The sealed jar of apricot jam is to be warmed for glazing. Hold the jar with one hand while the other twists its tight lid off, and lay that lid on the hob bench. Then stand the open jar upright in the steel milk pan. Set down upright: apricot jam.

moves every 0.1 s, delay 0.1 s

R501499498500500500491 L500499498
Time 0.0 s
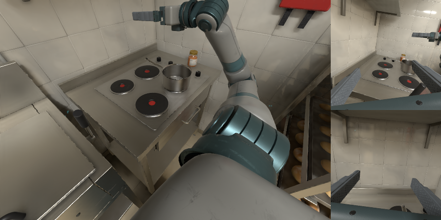C546 R479526408427513567568507573128e583582371 L376550316546507588585468458128e357588184

R503501501500501500500
R507505506499503499491
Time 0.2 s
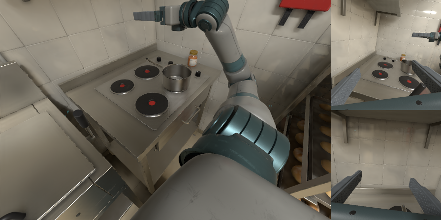C546 R480526408427513567568507573119e583582371 L376550316546507588585468458128e357588184

R515511516496505498500 L501499499
R525519526494509497500
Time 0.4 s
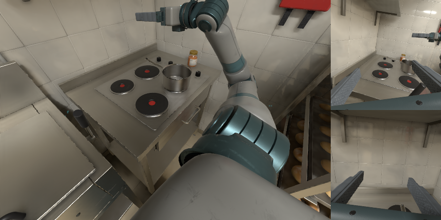C546 R481527411429514568570508571110e583583370 L376550316546507588585468458128e357588184

R534527536492512496500 L501499499
R540532543491514495500
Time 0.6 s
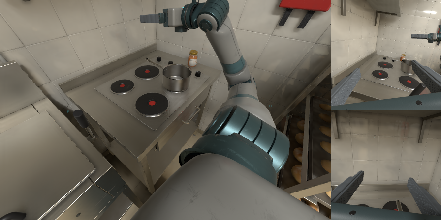C546 R487532417433519572574509566110e583586369 L376550316546507588585468458128e357588184

R543535546490516495500
R544537547490517495500e502513493
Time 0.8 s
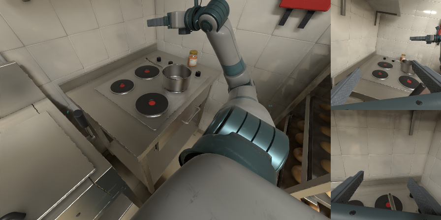C546 R494538425440525576580511559110e584589367 L376550316546507588585468458128e357588184

R544537546491517494500e502510494
R544538546491517494500e503509494
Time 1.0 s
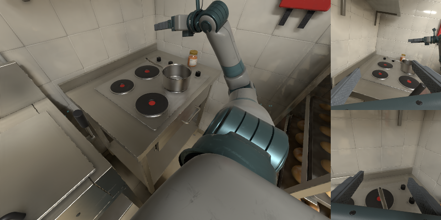C546 R499543431447530579584511553110e584590367 L376550316546507588585468458128e357588184

R544539545491517495500
R544540544491517495500
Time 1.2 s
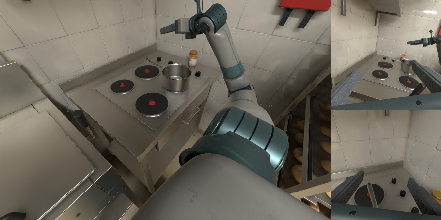C546 R508552442458537583590511541110e585593365 L376550316546507588585468458128e357588184

R544540544492517495500
R544540543492517495500
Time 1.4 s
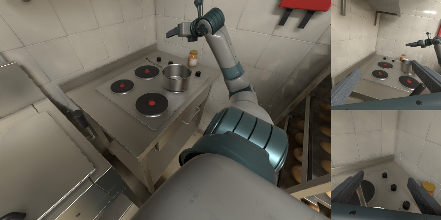C546 R516559449467543584594510532110e586594364 L376550316546507588585468458128e357588184

R543541543493517495500e501501499
R543541542493517495500e499500501
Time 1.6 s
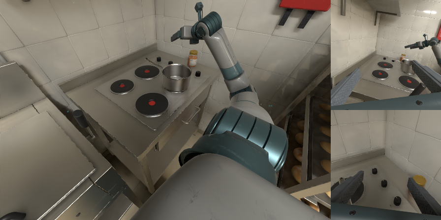C546 R523566457477548585597509522110e586594363 L376550316546507588585468458128e357588184

R542542541494517495500
R542542541494517495500
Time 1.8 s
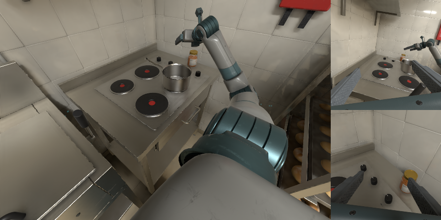C546 R529572463484551585599507514110e586594363 L376550316546507588585468458128e357588184

R540540539495516495500
R537537536495515495500
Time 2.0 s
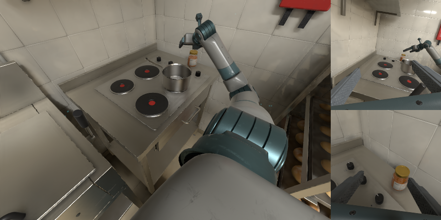C546 R537581472496555583600504502110e586593364 L376550316546507588585468458128e357588184

R530529528496512496500e494493507
R523521520497509497500
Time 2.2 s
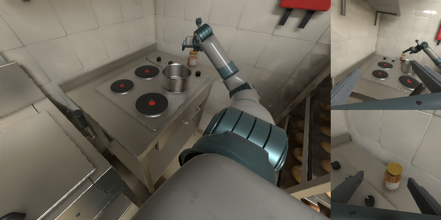C546 R543588478504558581600501494110e585591365 L376550316546507588585468458128e357588184

R514511512499506499500
R507504505
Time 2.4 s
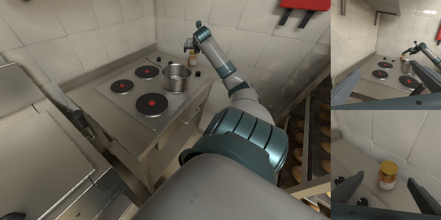C546 R546591481508559580599500490110e585591366 L376550316546507588585468458128e357588184

hold
hold
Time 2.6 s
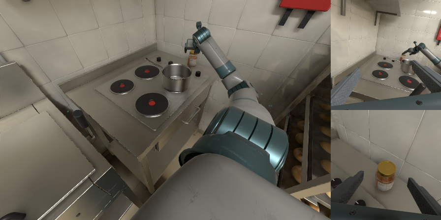C546 R547591481509559580599500489110e584591366 L376550316546507588585468458128e357588184

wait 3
R500497497
hold
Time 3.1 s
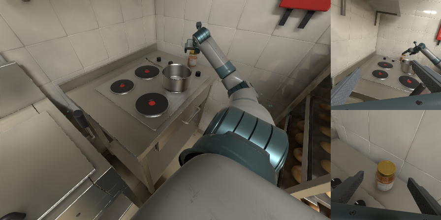C546 R547591481509559581599500489110e584591366 L376550316546507588585468458128e357588184

hold
hold
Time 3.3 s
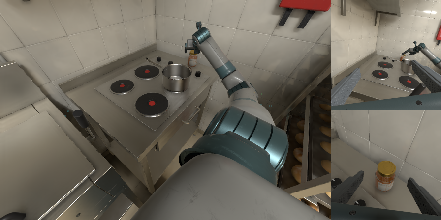C546 R546591481509559581599500489110e585591366 L376550316546507588585468458128e357588184

R500504502500500500494
R501510506500500500492
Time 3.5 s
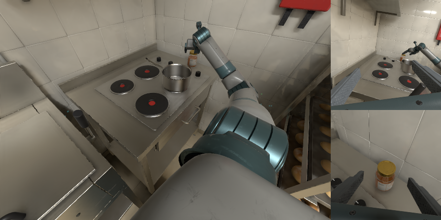C546 R546591481509559581599500489105e584591366 L376550316546507588585468458128e357588184

R502521514
R503529520
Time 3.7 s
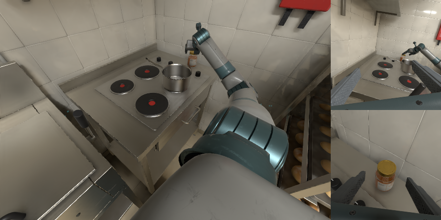C546 R547594483509559580599500489102e584592366 L376550316546507588585468458128e357588184

R504533527
R504532530
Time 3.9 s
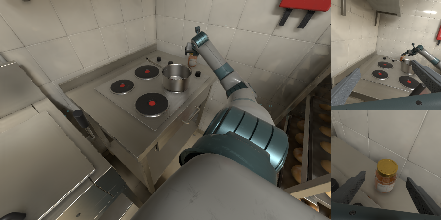C546 R547600488509559580599500489102e582592366 L376550316546507588585468458128e357588184

R504526529e482502510
R504520525e481502510
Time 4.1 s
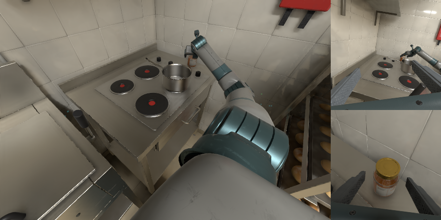C546 R548605492509559580599500489102e581592367 L376550316546507588585468458128e357588184

R503513518
R502507511
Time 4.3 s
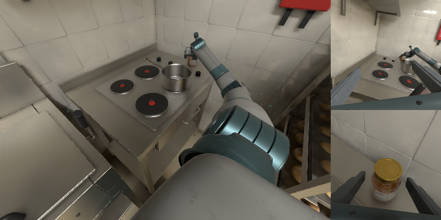C546 R548609497509559580599500489102e577593369 L376550316546507588585468458128e357588184

hold
R500499501500500500500
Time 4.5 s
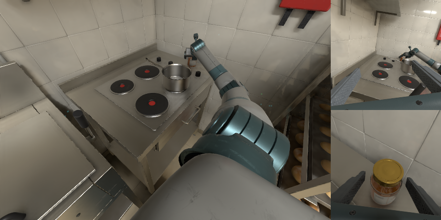C546 R549610499509559580599500489102e576593370 L376550316546507588585468458128e357588184

hold
R500498499500500500460
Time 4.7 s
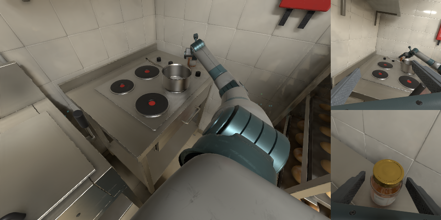C546 R548610499509559580599500489102e576593370 L376550316546507588585468458128e357588184

R500498498500500500460
R500498498500500500471
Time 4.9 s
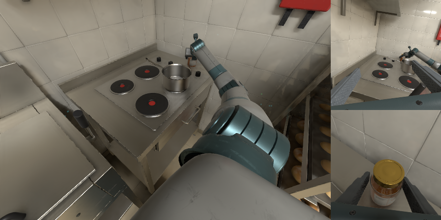C546 R548610499509559580599500489070e576593370 L376550316546507588585468458128e357588184

hold
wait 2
R500495498 L502499499500501502493
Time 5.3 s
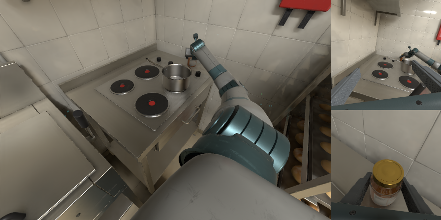C546 R548610499509559580599500489071e576593370 L376550316546507588585468458128e357588184

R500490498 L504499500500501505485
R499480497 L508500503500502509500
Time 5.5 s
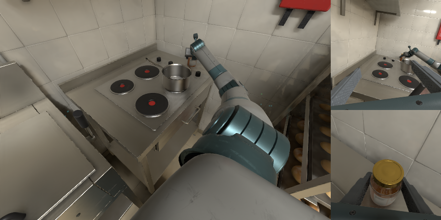C546 R548610499509560580599500489071e576592370 L377550316547508588585470458113e357587184

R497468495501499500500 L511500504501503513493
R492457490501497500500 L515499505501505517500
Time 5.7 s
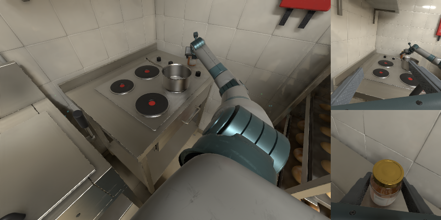C546 R548606498509559580599500489072e577590370 L378550317547511587587476456106e356586185

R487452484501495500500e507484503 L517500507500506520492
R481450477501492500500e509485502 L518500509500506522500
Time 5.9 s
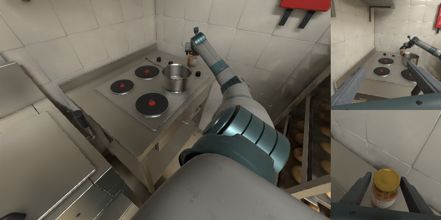C546 R546597497507559580600500491072e578587371 L381550319549516586587486453098e355583189

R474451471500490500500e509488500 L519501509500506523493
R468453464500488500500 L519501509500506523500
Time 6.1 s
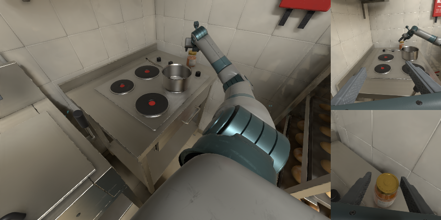C546 R542589492503559581600500497072e580585371 L384551321549523584587498450091e354580192

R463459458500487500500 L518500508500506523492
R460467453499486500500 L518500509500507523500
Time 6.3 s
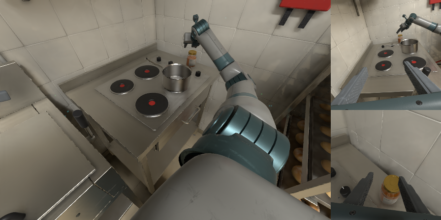C546 R536581486497558581600500504051e582583371 L387551323548530582584510447083e354576196

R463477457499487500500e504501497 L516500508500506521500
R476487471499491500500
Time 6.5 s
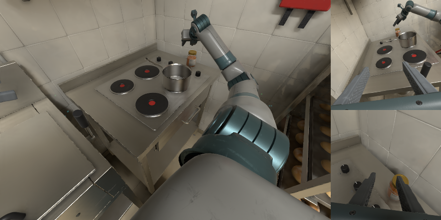C546 R529576478491558581599500512051e583583370 L390551325547537580580521444083e353572199

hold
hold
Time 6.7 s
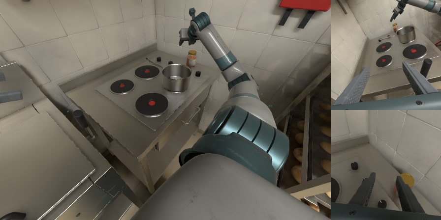C546 R527576475488559580599500516051e583584370 L391551325546539580578524443083e353571200

hold
R501498498500500500540
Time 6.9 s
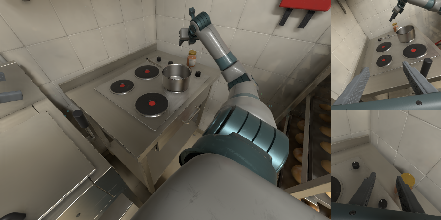C546 R526576475487559580599500516051e583584370 L391551325546539580578525443083e353571200

R502500499500501500540
R505503500500502500536
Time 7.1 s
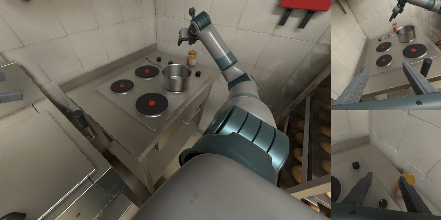C546 R527576475488559580599500516091e583584370 L391551325546539580578525443083e353571200

R513512504500505500500
R524522508501510500500
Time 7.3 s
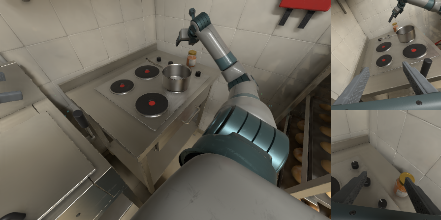C546 R528577475489559580599500514103e583584369 L391551325546539580578524443083e353571200

R535534513501514500500
R542543516500517500500
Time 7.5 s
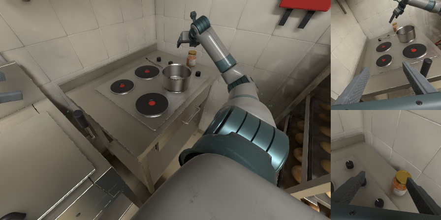C546 R533583478495559581600500506103e583588368 L391551325546539580578524443083e353571200

R538547520500515500500e493522494
R530548522500512500500
